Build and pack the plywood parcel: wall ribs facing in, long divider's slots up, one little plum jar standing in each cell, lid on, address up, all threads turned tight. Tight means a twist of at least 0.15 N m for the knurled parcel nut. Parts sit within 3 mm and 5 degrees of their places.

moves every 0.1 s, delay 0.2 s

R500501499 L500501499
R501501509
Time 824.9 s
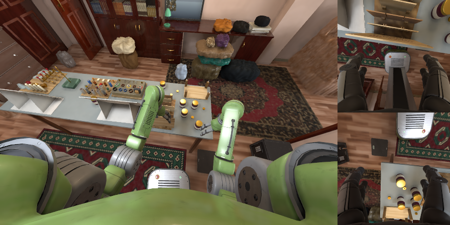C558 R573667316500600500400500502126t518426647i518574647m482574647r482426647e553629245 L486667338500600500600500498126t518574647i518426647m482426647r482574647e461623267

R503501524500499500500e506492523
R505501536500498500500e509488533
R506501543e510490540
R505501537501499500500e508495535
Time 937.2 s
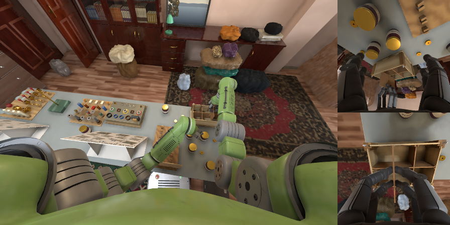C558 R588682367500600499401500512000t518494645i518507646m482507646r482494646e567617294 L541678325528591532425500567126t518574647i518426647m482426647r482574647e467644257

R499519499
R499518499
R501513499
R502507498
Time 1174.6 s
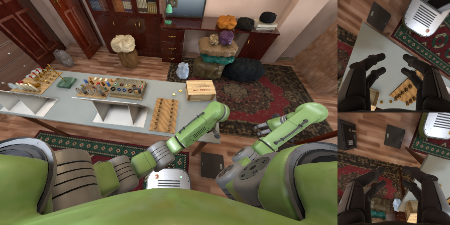C558 R644660312499600507401500483039t518473646i518527647m482527647r482473646e585630267 L557668316501600504410502457038t518527647i518473647m482473647r482527647e493627272

hold
hold
hold
hold
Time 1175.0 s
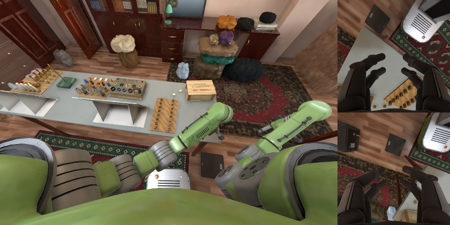C558 R647659309500600500403500476039t518473646i518527647m482527647r482473646e587625268 L558669313500600500412500452038t518527647i518473647m482473647r482527647e496626272

hold
R499495500 L499492499
R499490500 L499483499
R499489499 L499475499
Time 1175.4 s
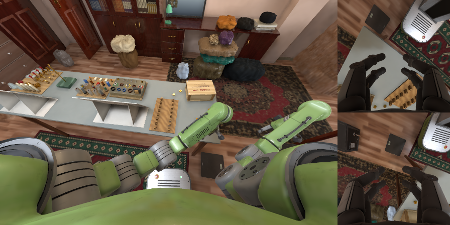C558 R646659310500600500403500476039t518473646i518527647m482527647r482473646e587625268 L558668313500600500412500452038t518527647i518473647m482473647r482527647e495625272

R498493498 L499473499
R499497499 L500476499
L500485499
L499494499
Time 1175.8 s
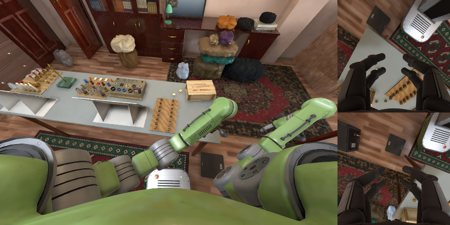C558 R647655309500600500403500476039t518473646i518527647m482527647r482473646e587622268 L559658313500600501412500452038t518527647i518473647m482473647r482527647e497622273

hold
hold
L499500499
hold
hold
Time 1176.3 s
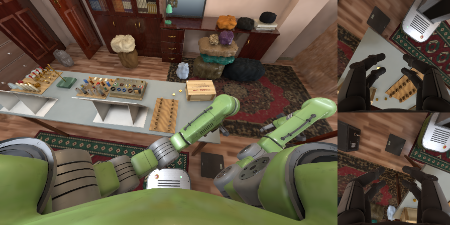C558 R647655310500600500403500476039t518473646i518527647m482527647r482473646e587621268 L559655313500600500412500452038t518527647i518473647m482473647r482527647e497619273

Re502499501 Le500493501
B506500500
B516500500
B527501500
B537501500
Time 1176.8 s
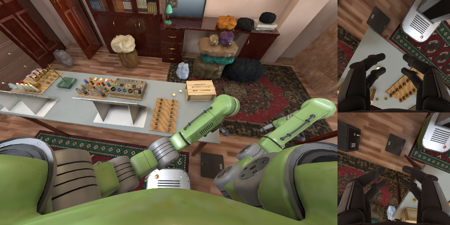C558 R647656310500600500403500476039t518473646i518527647m482527647r482473646e587622269 L559656314499600501412500452038t518527647i518473647m482473647r482527647e497619274

B545501500
B551501500
B554501499
B554501499
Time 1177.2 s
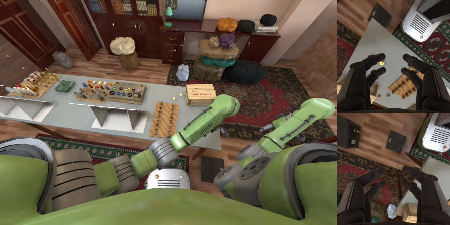C558 R647656310500600500403500476039t518473646i518527647m482527647r482473646e588622272 L559656314500600501412500452038t518527647i518473647m482473647r482527647e497619277

B550501500
L499500497 B545501500
B538501500
B529501500
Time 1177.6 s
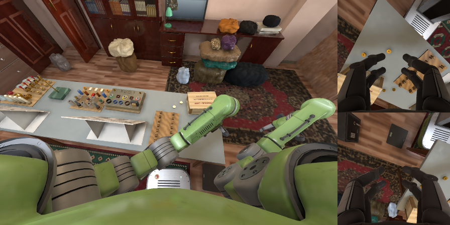C559 R647656309500600500403500476039t518473646i518527647m482527647r482473646e587622269 L559656313500600500412500452038t518527647i518473647m482473647r482527647e497619274

B518500500
hold
hold
hold
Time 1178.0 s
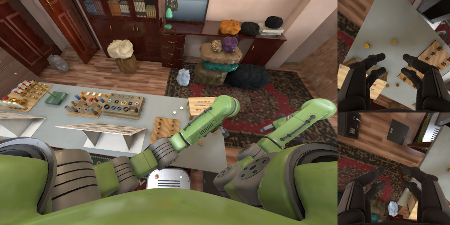C559 R647656308500600500403500476039t518473646i518527647m482527647r482473646e587622266 L559656312500600500412500452038t518527647i518473647m482473647r482527647e497619271

hold
hold
hold
hold
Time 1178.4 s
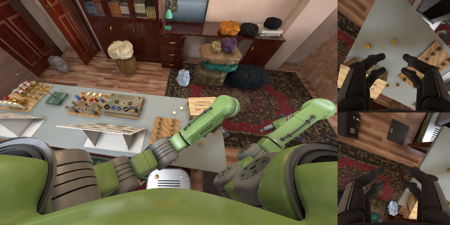C558 R647656310500600501403500476039t518473646i518527647m482527647r482473646e587622270 L559656314500600501412500452038t518527647i518473647m482473647r482527647e497619275

hold
hold
hold
R499503499e502501501 L499503499e502501501
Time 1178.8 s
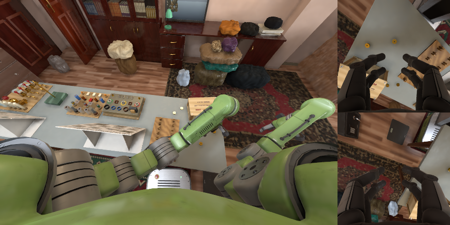C558 R647656309500600500403500476039t518473646i518527647m482527647r482473646e587622268 L559656313500600500412500452038t518527647i518473647m482473647r482527647e497619273

R499511500e502508501 L499511500e502508501
R499520500e501517501 L499520500e501516501
R499526500e501523501 L499526500e501522501
R499528500e501525501 L499528500e501524501
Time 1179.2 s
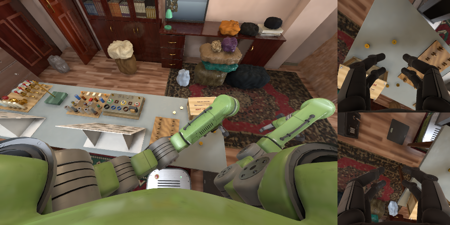C558 R647657310500600500403500476039t518473646i518527647m482527647r482473646e588624269 L559656314500600500412500452038t518527647i518473647m482473647r482527647e497620274

R499527499e501524501 L499527499e501524501
R499523498e501522501 L499524498e501522501
R499515498e502515501 L499516499e502516501
R499507499e502506501 L499507499e502507501
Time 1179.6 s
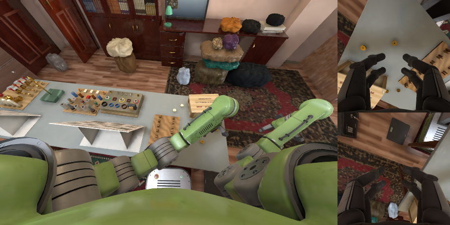C558 R647658310500600500403500476039t518473646i518527647m482527647r482473646e587624268 L558657313500600500412500452038t518527647i518473647m482473647r482527647e497621273

hold
hold
L499502499
hold
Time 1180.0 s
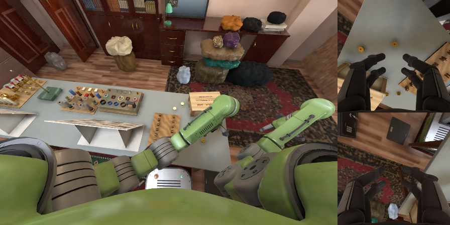C558 R647657310500600500403500476039t518473646i518527647m482527647r482473646e587623268 L559656314500600501412500452038t518527647i518473647m482473647r482527647e497619273

L499504499
L499517498
L499531497
L499544497
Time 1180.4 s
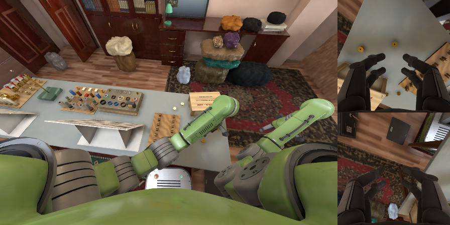C558 R647657310500600500403500476039t518473646i518527647m482527647r482473646e587623268 L559658314500600500412500452038t518527647i518473647m482473647r482527647e497621273

L499549497500499499500
L498546496
L499536497
L499522498
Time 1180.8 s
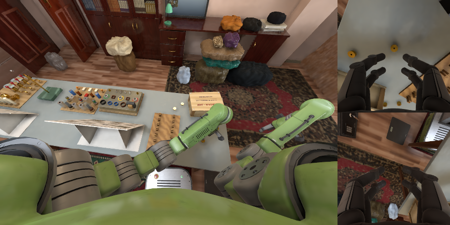C558 R647657310500600500403500476039t518473646i518527647m482527647r482473646e587623268 L559673313499600500413499452038t518527647i518473647m482473647r482527647e495627272

L499511499
L499504499
hold
hold
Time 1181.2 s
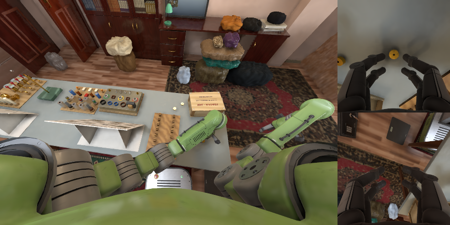C558 R647657310500600500403500476039t518473646i518527647m482527647r482473646e587623268 L559683312500600500413500451038t518527647i518473647m482473647r482527647e494631271

L499502499
L499509499
L499515499500499500500
L499513499
L499508499
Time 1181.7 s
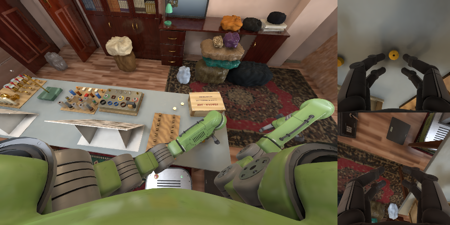C558 R647657310500600500403500476039t518473646i518527647m482527647r482473646e587623268 L558686312500600500413500451038t518527647i518473647m482473647r482527647e493631271

hold
Lm500499500
Li500499500
hold
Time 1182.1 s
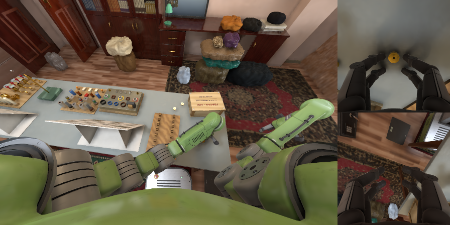C558 R647657310500600500403500476039t518473646i518527647m482527647r482473646e588623269 L559688312500600500413500450037t518527647i518474646m482474647r482527647e493632271

Li500498500m500498500
hold
L499503499t500497499i500502500m500502500r500497500
L499502500t500491500i500508500m500508500r500492500
L499500500t500488500i500511500m500511500r500488500
Lt500489500i500511500m500511500r500488500
Lt500495500i500504500m500505500r500495500
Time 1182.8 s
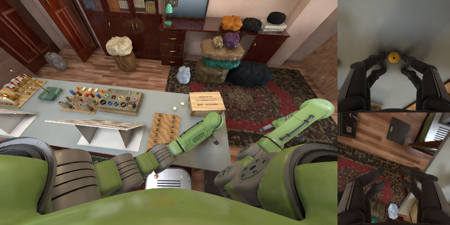C558 R647657310500600500403500476039t518473646i518527647m482527647r482473646e588623269 L558688312500600500413500450024t518519647i518479646m482479646r482521647e493632271

Lt500501499i500499500m500505500r500495500
L499500499t500495498i500506498m500503499r500496499
L499493499t500490496i500514495m500510496r500489496
L500483499t500485495i500520492m500515493r500485493
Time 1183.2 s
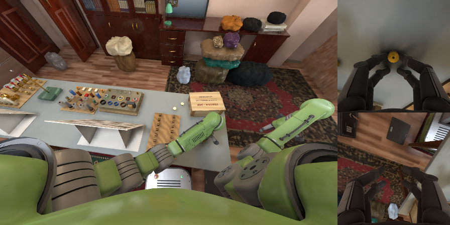C558 R647657310500600500403500476039t518473646i518527647m482527647r482473646e588623268 L558687312500600500413500450022t518518647i518480647m482486646r482514647e493632271

L500469499i500521492r500487494
R496500500 L499458499t500486495
R483501506 L498449502500499500500
R466501514e480495499 L496448507500496500500e507487506
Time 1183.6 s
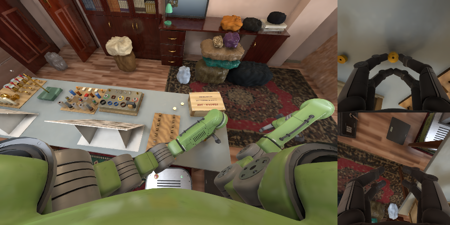C558 R647657310500600500403500476039t518473646i518527647m482527647r482473646e587623268 L558678312500600500413500450018t518516647i518481646m482494643r482506643e493630271

R451501521 L491458518499491501500
R441502525 L487470532499486501500
R437503527 L481483546499480501500
R437502528 L478493554500476500500
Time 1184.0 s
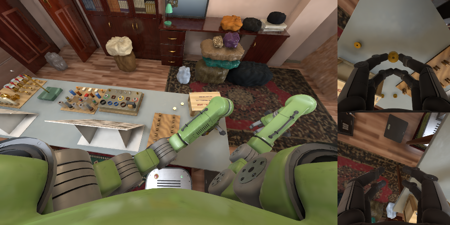C558 R628657318501600500403501476039t518473646i518527647m482527647r482473646e576623267 L555658320500600500420500441018t518516647i518482646m482494643r482506643e496623277

R436502528 L476497558500474500500
R437503527 L476498557501474500500
R443510524 L476499555501475500500
R453519520500499501500 L478501550501477500500
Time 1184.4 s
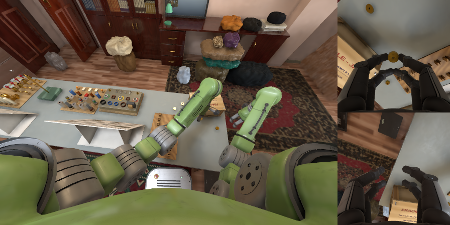C558 R606658328501600500403501476039t518473646i518527647m482527647r482473646e568622266 L548656340500600499441499419018t518516647i518482646m482494643r482506643e496620286

R469536512 L484504538501483500500
R484548506 L490508524501489500500
R494549501 L495508510501495499500
R498541499 L498506502
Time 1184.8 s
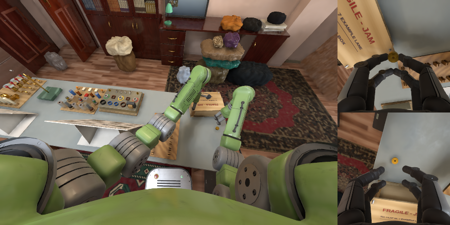C558 R589671335500600499403500475039t518473646i518527647m482527647r482473646e561628266 L540657359499600499468498405018t518516647i518482646m482494643r482506643e495613299

R500527499
R500515499 L499502498501500500500
hold
R499502499
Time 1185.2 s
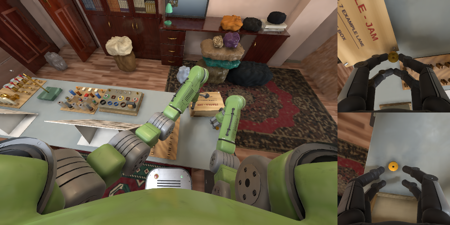C558 R589683336500600500403500475039t518473646i518527647m482527647r482473646e561633265 L539659360500600500470500405018t518516647i518482646m482494643r482506643e494614299

hold
hold
hold
R500508499500502500500
R500515498 L499500499
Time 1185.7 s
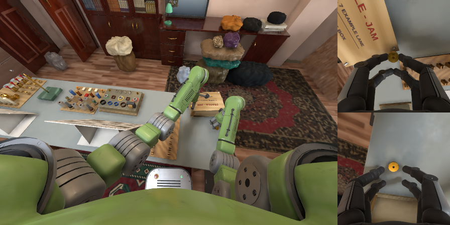C558 R589683335500600500403500475039t518473646i518527647m482527647r482473646e560634264 L539659360500600500469500405018t518516647i518482646m482494643r482506643e494614299

R500514498500502500500
R499507499
hold
hold
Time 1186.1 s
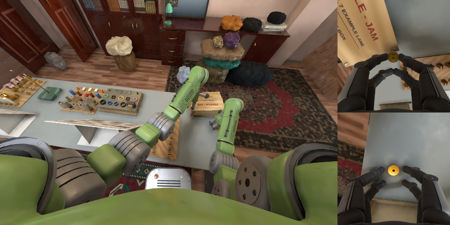C558 R589688335500600500402500478039t518473646i518527647m482527647r482473646e561635264 L539659360500600500469500405018t518516647i518482646m482494643r482506643e494614299

hold
R499501499t500502500i500497500m500497500r500502500
R499500499t500508500i500491500m500492500r500508500
Rt500511500i500488500m500488500r500511500
Rt500511500i500488500m500488500r500511500
Rt500502500i500496499m500496499r500503499
